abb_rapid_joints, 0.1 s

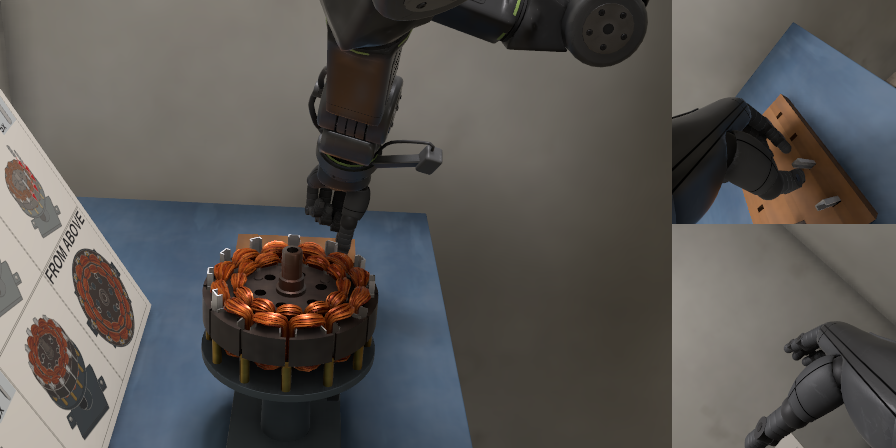R joints 4 0 -7 104 44 -14 50, 587 -85 389, 58 81 12, 81 -59 5, 81, tips 13 -10 103, 18 89 104, 3 90 105, -11 90 102, -24 88 86. L joints 66 12 -126 82 52 -25 11, 392 -20 64, 9 21 -97, -7 98 21, 11, tips 13 -23 104, 13 -56 105, 5 -36 62, -8 -34 55, -18 -32 50. Torso joints 915. Base. Camera 363 899 572, 3 -89 -46, -100 -7 6
T_ROB_R: MoveAbsJ [4.3,-0.3,-7.2,103.6,44.2,-14.3,50.0], vmax, fine, tool0;
T_ROB_R: g_MoveTo 80.6;
T_ROB_R: Set_thumb [12.5,-10.4,103.3];
T_ROB_R: Set_index [17.8,89.0,104.3];
T_ROB_R: Set_middle [3.3,89.6,105.3];
T_ROB_R: Set_ring [-10.6,89.9,102.2];
T_ROB_R: Set_little [-23.6,87.9,85.8];
T_ROB_L: MoveAbsJ [66.5,11.5,-126.3,82.3,52.0,-24.7,10.5], vmax, fine, tool0;
T_ROB_L: g_MoveTo 10.5;
T_ROB_L: Set_thumb [13.1,-23.2,104.0];
T_ROB_L: Set_index [13.0,-56.1,105.2];
T_ROB_L: Set_middle [5.4,-36.5,62.1];
T_ROB_L: Set_ring [-8.3,-34.2,55.1];
T_ROB_L: Set_little [-18.2,-32.3,49.8];
Set_torso [914.9];
Set_base [0.0,0.0,0.0];

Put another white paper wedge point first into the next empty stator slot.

T_ROB_L: MoveAbsJ [66.0,11.5,-126.2,81.8,51.7,-24.6,10.7], vmax, fine, tool0;
T_ROB_L: g_MoveTo 10.4;
T_ROB_L: Set_thumb [13.1,-24.7,104.0];
T_ROB_L: Set_index [12.9,-54.1,105.2];
T_ROB_L: Set_middle [5.4,-36.7,61.7];
T_ROB_L: Set_ring [-8.4,-34.3,54.7];
T_ROB_L: Set_little [-17.7,-33.0,50.3];
Set_base [-0.2,-0.1,0.0];
